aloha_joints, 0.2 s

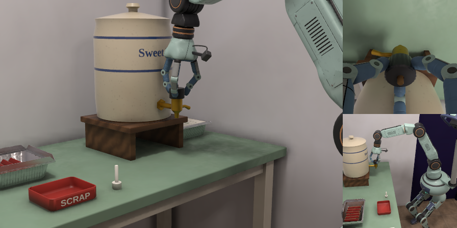R joints 31 15 80 7 68 -71, 467 -266 1021, 12 -5 -99, 79 61 6, 35, tips 0 -25 146, 23 13 146, -23 13 146. Torso joints 156. Base. Camera 20 963 1202, 35 -92 -19, -94 -35 0
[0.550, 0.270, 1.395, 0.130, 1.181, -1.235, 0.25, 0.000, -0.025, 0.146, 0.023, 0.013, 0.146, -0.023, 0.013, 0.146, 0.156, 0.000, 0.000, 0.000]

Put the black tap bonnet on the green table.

[0.581, 0.287, 1.365, 0.201, 1.228, -1.790, 0.15, 0.000, -0.003, 0.135, -0.003, -0.002, 0.131, 0.007, -0.003, 0.129, 0.156, 0.000, 0.000, 0.000]
